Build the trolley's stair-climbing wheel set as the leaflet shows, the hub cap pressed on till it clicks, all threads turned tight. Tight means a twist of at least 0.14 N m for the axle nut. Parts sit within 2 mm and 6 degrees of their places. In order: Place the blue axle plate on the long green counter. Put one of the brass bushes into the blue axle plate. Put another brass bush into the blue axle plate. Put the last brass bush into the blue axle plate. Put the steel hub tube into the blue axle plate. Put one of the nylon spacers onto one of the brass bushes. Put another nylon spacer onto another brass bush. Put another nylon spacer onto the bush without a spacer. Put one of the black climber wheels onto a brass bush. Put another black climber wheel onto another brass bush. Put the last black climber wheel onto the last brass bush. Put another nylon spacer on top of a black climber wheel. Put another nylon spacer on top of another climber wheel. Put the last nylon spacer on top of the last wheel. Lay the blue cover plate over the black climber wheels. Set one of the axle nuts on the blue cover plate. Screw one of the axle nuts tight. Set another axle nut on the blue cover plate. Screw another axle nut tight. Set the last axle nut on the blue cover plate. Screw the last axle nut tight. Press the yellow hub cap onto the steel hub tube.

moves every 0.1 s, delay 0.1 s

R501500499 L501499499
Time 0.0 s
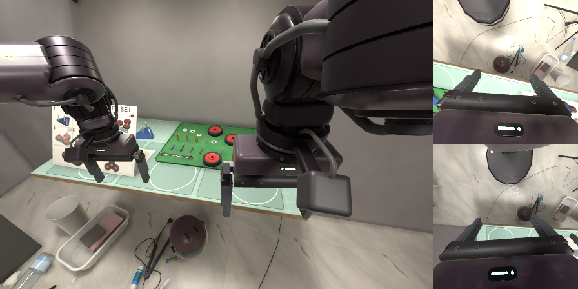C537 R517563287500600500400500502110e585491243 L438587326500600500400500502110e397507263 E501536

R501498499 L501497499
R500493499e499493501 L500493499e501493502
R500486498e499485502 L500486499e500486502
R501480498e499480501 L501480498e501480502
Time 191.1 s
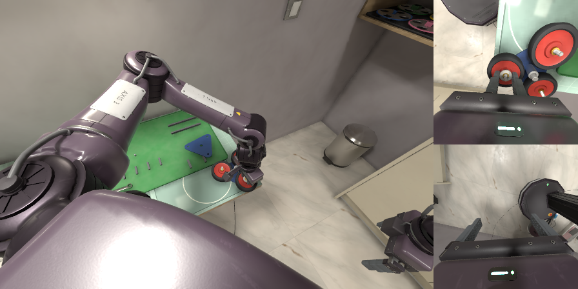C555 R600630260499600500430500429110e621536194 L528660320510599506450500587027e457558336 E530554

L500500501
L500500501499500502500
L499501500498500504500
L499501499498500505500
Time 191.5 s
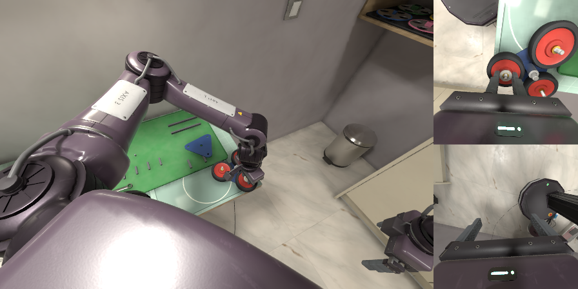C555 R600630260499600500430500429110e621536194 L529660320509599505450500587027e459559336 E530554

L498501499497500505500
L497501499497500505500
L497501499498500503500
hold
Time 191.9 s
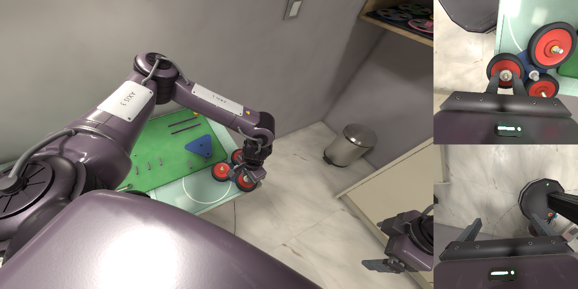C555 R600630260499600500430500429110e621536194 L528661320501600501451500587027e463559335 E530554

L499499499
hold
L499499499500500500513
hold
hold
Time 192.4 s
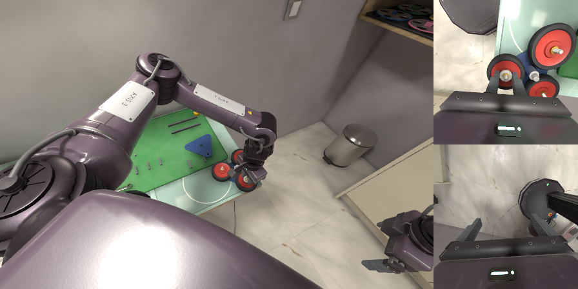C555 R600630260499600500430500429110e621536194 L528661320500600500450500587027e463559335 E530554

hold
hold
hold
L498486500e500490501
L495472501
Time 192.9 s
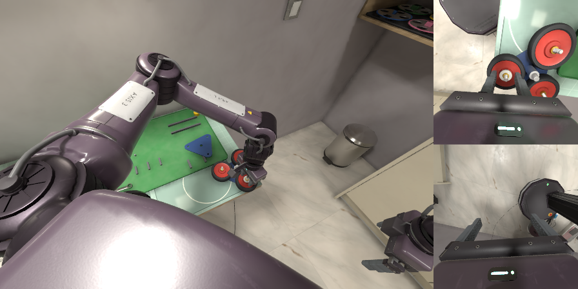C555 R600630260499600500430500429110e621536194 L528660320500600500450500587040e464559335 E530554

L482467505
L467470508500500500504
L456481511
L449493513e452494497
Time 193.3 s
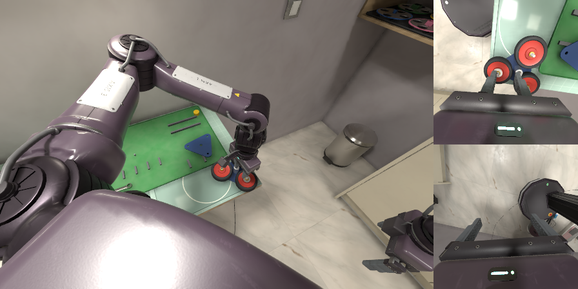C555 R600629260499600500430500429110e621536194 L518646323500600500451500587040e453551337 E530554

L448500514e449495494
Re500498503 L448501514e450497489
L447502513
L448501513
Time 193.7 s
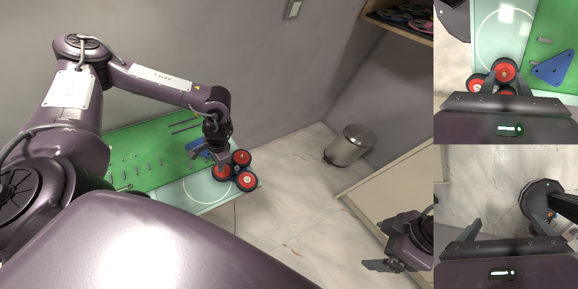C555 R600630260499600500430500429110e621535194 L495647329500600500451500587044e431548333 E530554

L448500513
L448501513
L448501514
L448501514
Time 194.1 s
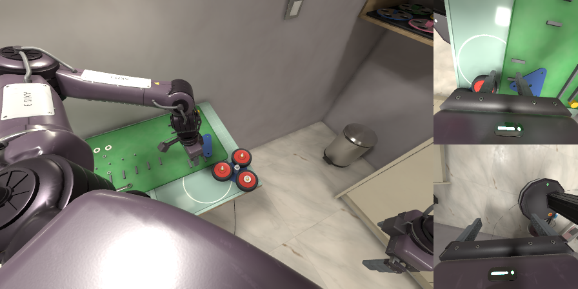C555 R600629260499600500430500429110e621535194 L473647336500600500451500587044e408550323 E530554

L448501513
L448500513
L449500513
L449501513
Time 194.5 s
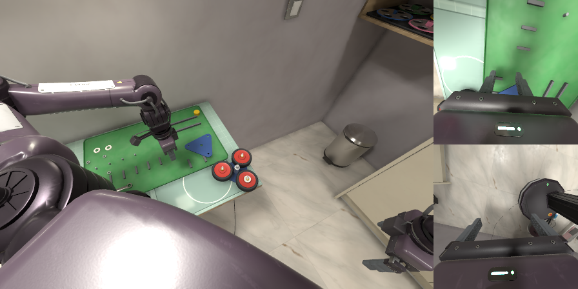C555 R600629260499600500430500429110e621535194 L450647342500600500451500587044e392553307 E530554

L449501513
L448500514e489506476
L448500514
L449501513
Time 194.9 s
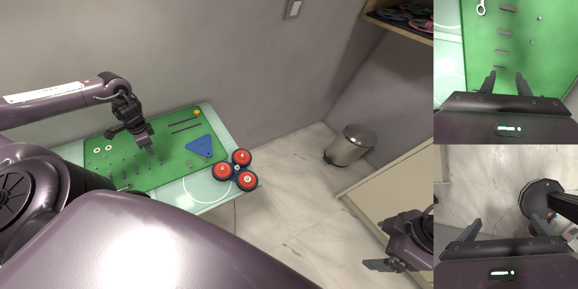C555 R600629260499600500430500429110e621535194 L427648349501600500450501587044e384555295 E530554

L449501512
L449500513
L449500513e499501496
L449500513e501502501
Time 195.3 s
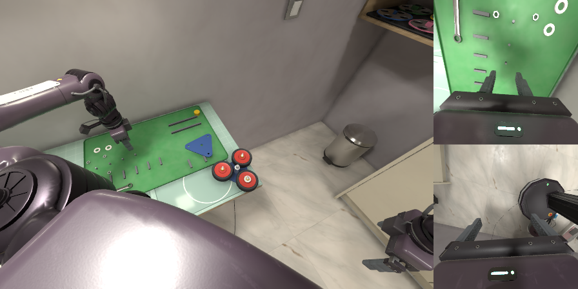C555 R600629260500600500430500429110e622535194 L404649355501600500451501587044e382556289 E530554

L449500513
L450501513
L455506512
L462511510
